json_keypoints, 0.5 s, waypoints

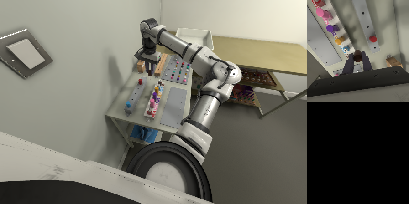R 750 183 159, 0 1 -100, 19 98 1, 23. Camera 242 20 543, 59 16 -79, 27 -96 0
{"arm": {"points": [750.1, 181.8, 278.8, 745.4, 161.6, 158.6, 753.7, 203.7, 158.9]}}

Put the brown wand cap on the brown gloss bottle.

{"arm": {"points": [792.1, 127.4, 273.1, 805.0, 112.7, 153.1, 779.4, 142.1, 153.1]}}
